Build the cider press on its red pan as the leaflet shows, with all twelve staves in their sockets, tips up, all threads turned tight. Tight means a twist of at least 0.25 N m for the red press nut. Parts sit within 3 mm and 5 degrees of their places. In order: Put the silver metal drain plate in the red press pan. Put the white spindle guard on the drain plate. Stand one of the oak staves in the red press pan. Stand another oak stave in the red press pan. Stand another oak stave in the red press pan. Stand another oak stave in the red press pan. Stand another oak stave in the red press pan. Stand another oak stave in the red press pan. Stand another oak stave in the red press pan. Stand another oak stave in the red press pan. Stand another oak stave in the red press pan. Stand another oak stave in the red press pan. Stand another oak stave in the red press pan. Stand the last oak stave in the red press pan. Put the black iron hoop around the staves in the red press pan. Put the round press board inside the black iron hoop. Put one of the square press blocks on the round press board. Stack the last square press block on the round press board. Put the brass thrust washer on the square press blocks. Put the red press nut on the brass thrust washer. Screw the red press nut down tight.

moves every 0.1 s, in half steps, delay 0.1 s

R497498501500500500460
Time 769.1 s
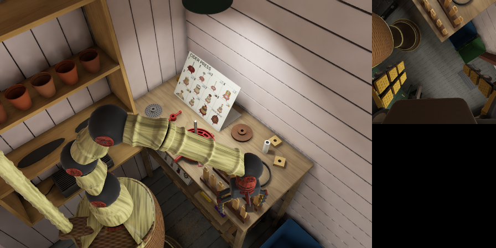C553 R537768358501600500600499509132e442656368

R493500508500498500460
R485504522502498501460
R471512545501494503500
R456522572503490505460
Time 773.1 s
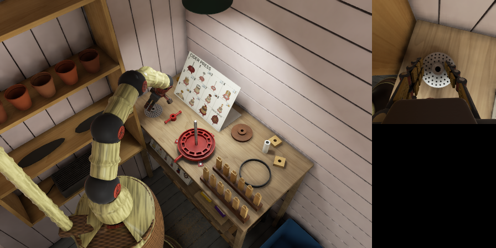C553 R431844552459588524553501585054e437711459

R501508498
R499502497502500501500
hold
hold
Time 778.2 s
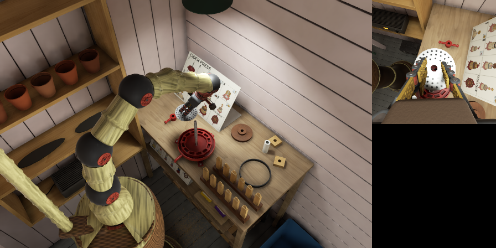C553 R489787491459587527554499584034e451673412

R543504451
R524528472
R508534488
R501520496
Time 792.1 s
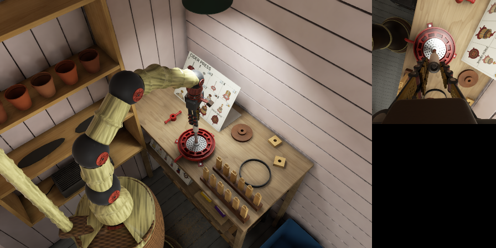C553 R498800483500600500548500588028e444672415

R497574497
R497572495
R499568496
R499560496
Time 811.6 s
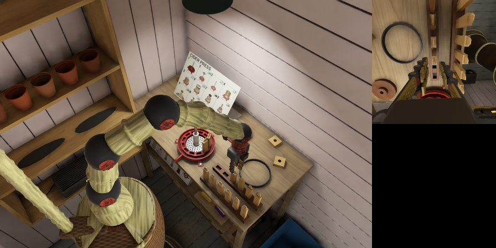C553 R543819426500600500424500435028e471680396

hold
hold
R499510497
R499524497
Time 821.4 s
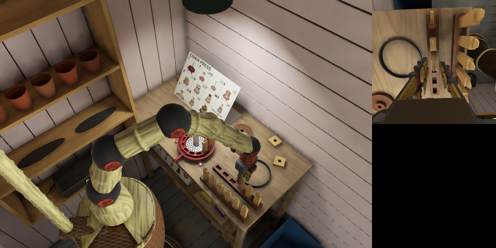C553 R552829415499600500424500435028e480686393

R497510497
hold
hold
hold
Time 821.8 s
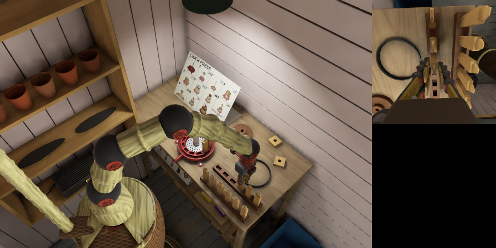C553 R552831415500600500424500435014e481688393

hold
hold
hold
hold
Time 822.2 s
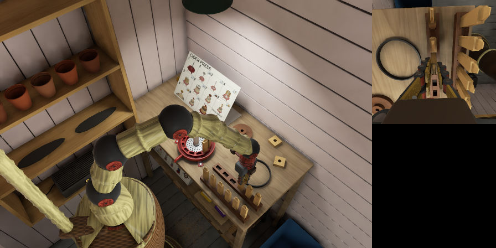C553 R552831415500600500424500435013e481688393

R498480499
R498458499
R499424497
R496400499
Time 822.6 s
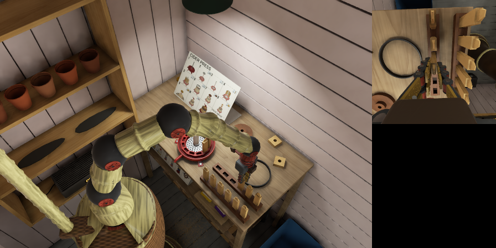C553 R552826416500600500424500435013e479686393

R489392513
R478404535
R464428568
R451448596
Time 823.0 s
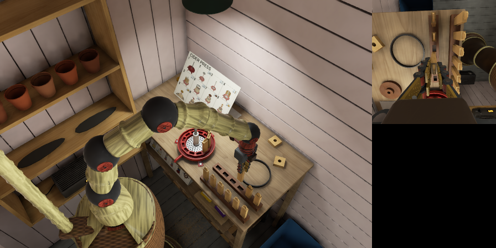C553 R549807420501600500424501435013e470676392

R440462611
R439460615500500500500
R437458612
R438460610
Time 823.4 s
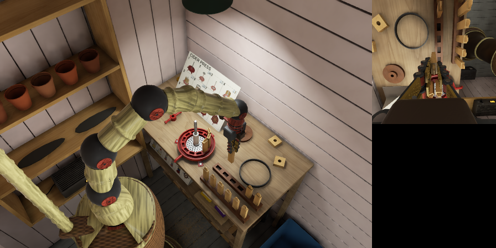C553 R538799443501600499424500435013e463672400

R437460612
R439460613
R439462615
R437462614
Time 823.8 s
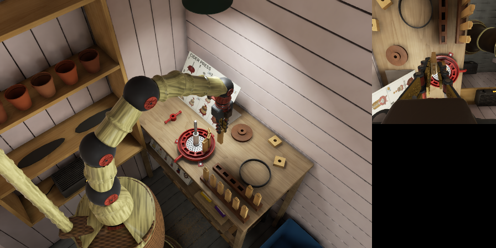C553 R526792466501600499424500435013e456671408

R440462611
R442466603
R453490582
R465518558
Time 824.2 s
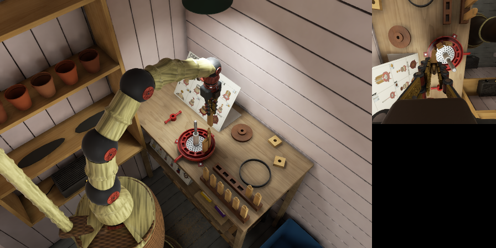C553 R515785489500600499424500435013e452671417

R480562529
R493594510502502501500
R498616499
R499614496
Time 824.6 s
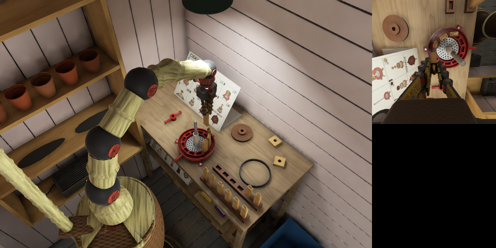C553 R512800496500600499424499435013e454677425

R497592495
R497564495
R497536495
R497520495
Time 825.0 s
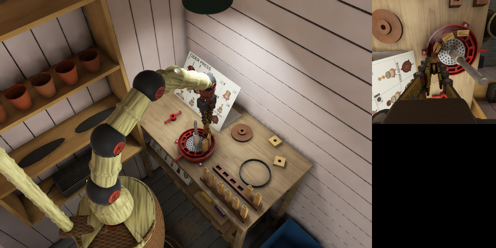C553 R512817496500600500424500435013e458685430

hold
hold
hold
hold
hold
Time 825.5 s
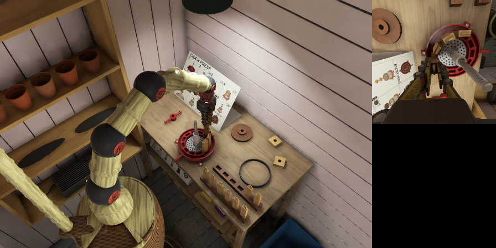C553 R512819496500600500424500435013e459687431

R497498497
R497500495
R497500495
R497500495
R497502497
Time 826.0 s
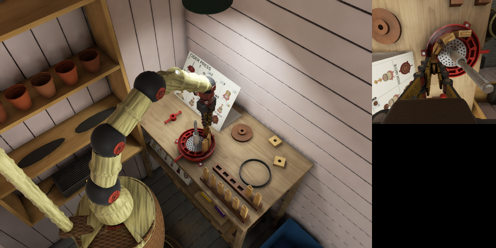C553 R512820495500600500424500435013e459687431

R497504497
R499506497
R499508497
R499508497
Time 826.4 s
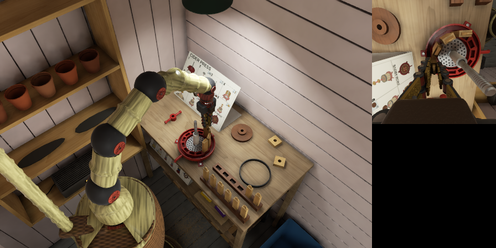C553 R512821495500600500424500435013e459688431

R497508497
R497508497
R497508497500500500515
R499508497
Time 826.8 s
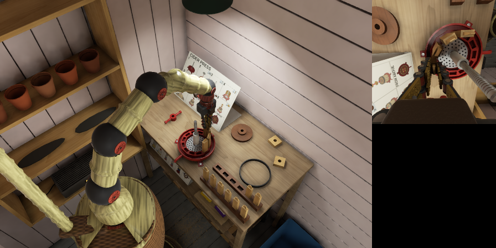C553 R512824495500600500424500435013e460689432

R499508497
hold
hold
hold
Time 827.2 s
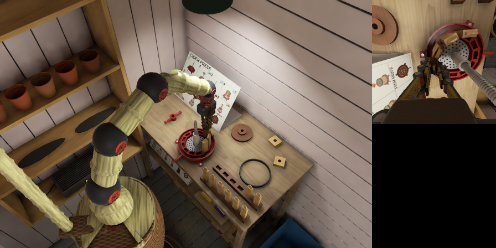C553 R512826495500600500424499435018e460690433

hold
hold
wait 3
R499480497
R497458497
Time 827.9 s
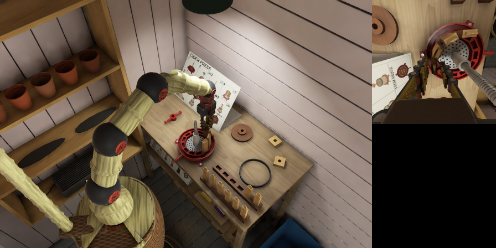C553 R512826495500600500424500435028e460690433

R499430497
R500416494
R508426482
R518452464
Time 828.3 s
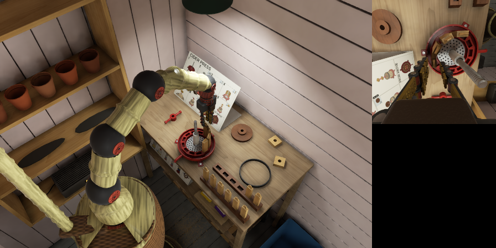C553 R512815495500600500424500435028e457684429

R534484433
R552496407
R561504387
R565504380
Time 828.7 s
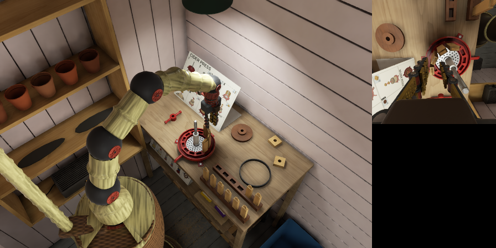C553 R518810483500600500424500435028e459680422

R564504377
R563504379
R562504381
R565506380
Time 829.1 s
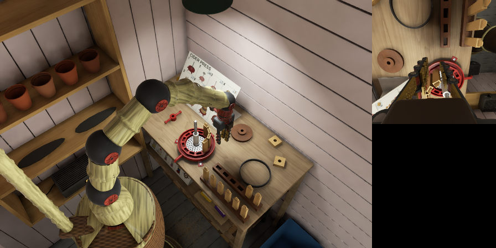C553 R531811459499600501424500435028e464678410

R567504381
R566504378
R566504378
R565504380
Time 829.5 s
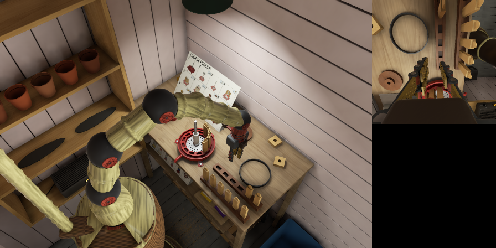C553 R544813435499600500424500435028e471678400

R561504387
R555506398
R539514424
R523522455
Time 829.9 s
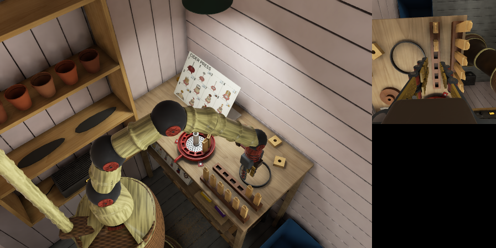C553 R557814412499600500424500436028e477680390

R508520482501498498500
R502514494
R499506497
hold
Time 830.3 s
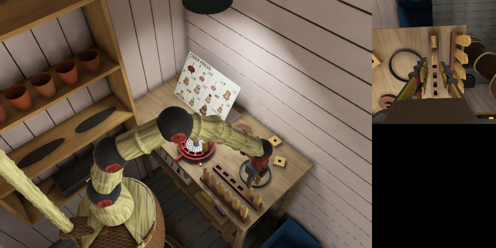C553 R560818406500600501424500435028e481683388

hold
hold
R497510497
R497524497498502499500
R497540497
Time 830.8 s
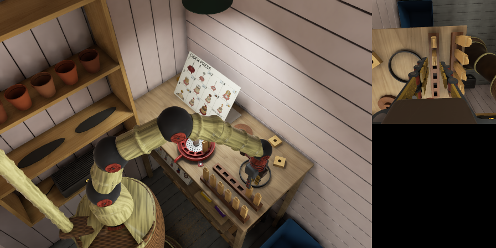C553 R560819406500600500424500435028e481684388

R498544499500502500472
R497542497
R499532497
R499516497
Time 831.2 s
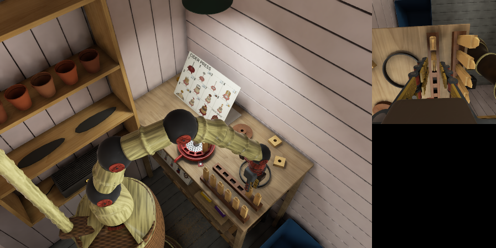C553 R560829406499600500423499436028e485689389

hold
R497496497
hold
hold
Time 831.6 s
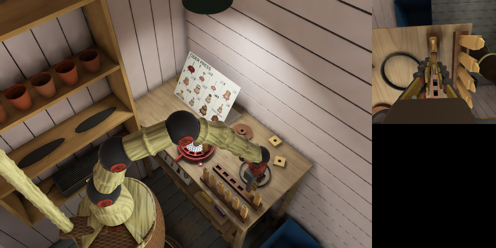C553 R560831406500600500423500436014e486690389

hold
hold
hold
R497478497
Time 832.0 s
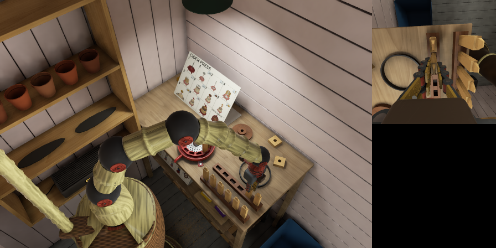C553 R560831406500600500423500436013e486690389

R497456497
R499420497
R496398501
R488392517500496500500
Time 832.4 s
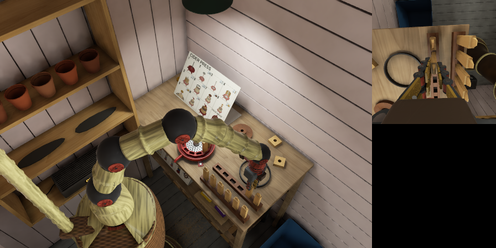C553 R560824405500600500423500436013e483686388

R473408540500492500500
R454434572499488502500
R440452598499484502500
R429466614499482502500
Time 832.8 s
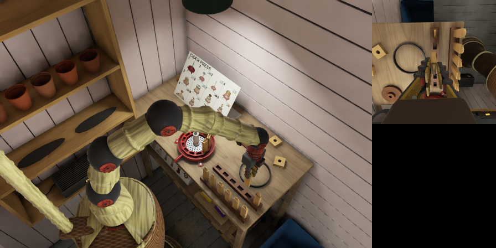C553 R555805413501600500426500432013e473676390

R428466616500482500500
R427468613502482501500
R427466613502480501500
R425466613501480503500
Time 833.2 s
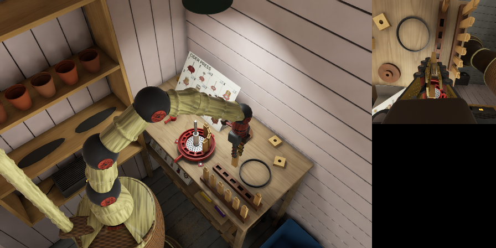C553 R542799437501600499435500424013e464671399

R427466613501480503500
R429466614501482503500
R428468616502482501500
R426466615502482501500
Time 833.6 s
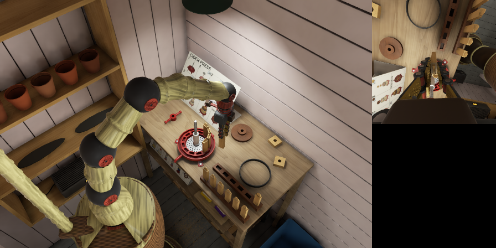C553 R528793461500600499446499416013e456670407

R427466613504480501500
R429464612504480501500
R430470608502482501500
R440488592502486501500
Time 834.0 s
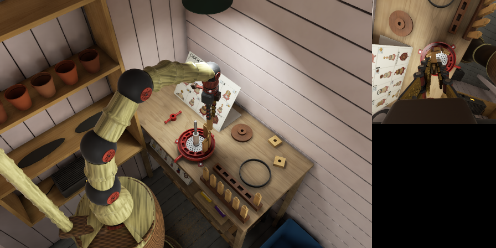C553 R514787485501600499458500409013e450670416

R454512572502488501500
R473554540
R487590515
R496616499
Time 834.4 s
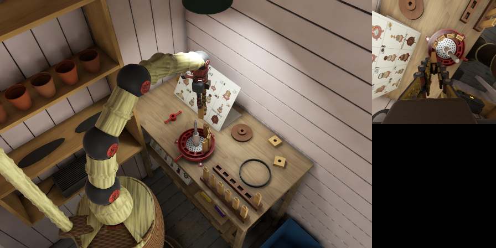C553 R505789501501600499466499406013e449674425

R497620495
R497600495
R497572497
R497540497
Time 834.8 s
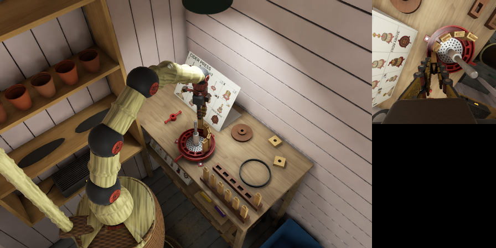C553 R504813501500600499466499406013e454683432

R497520495
R499506496
hold
hold
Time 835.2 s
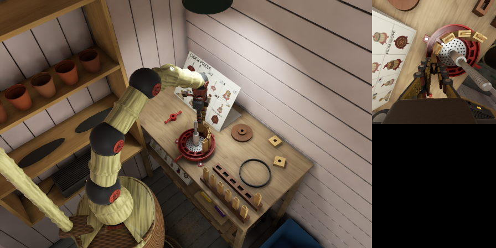C553 R504819501500600500466500406013e455686433

hold
R497496497500498500500
Re499520502
Re499520502
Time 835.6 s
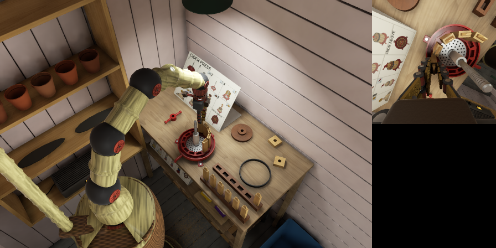C553 R504819501500600500466500406013e455686434

R499496497
hold
hold
hold
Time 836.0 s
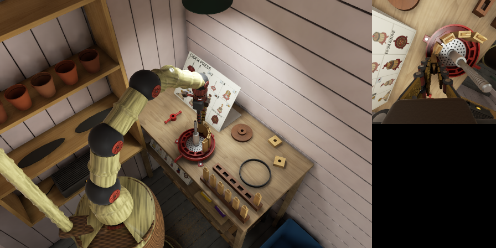C553 R504819501500600500467500406013e455687433

R497498497
R495500496
R495500496
R497502497
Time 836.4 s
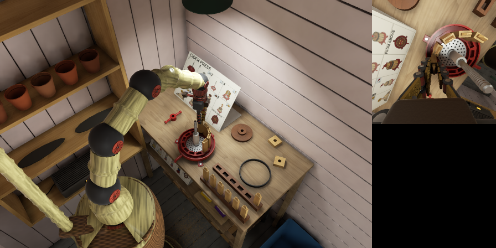C553 R504820501500600500467500406013e455687433

R499504497
R499506497
R499506497
R497508497
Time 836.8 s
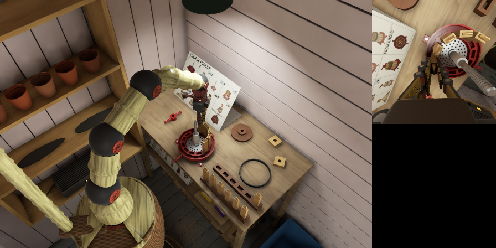C553 R504821501500600500467500406013e455688434

R499510497
R499510497
R499508497
R497508497500500500515
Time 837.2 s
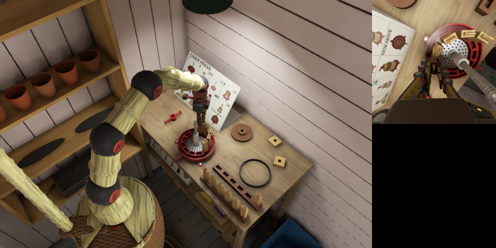C553 R504824501500600500467500406013e456689434

R497508497
R499506497
hold
hold
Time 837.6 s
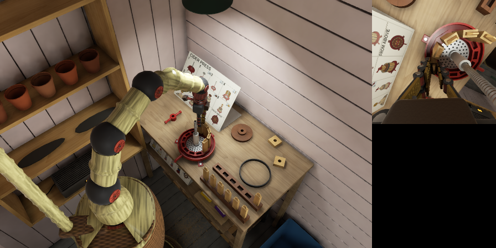C553 R504826501500600500467499406017e456691435

hold
hold
R497496497
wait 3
R499480497
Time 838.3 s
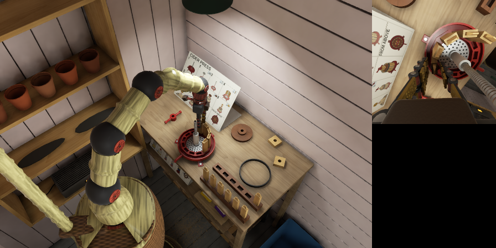C553 R504826501500600500467499406028e456691435

R499460497
R499432497
R498418493
R507426485500502500500
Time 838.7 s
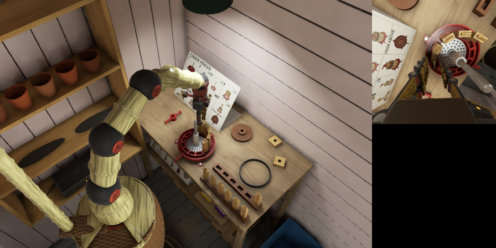C553 R504817501500600500467500406028e455687433

R516450469500506500500
R535480442500508500500
R551494418500512500500
R562502396499514502500
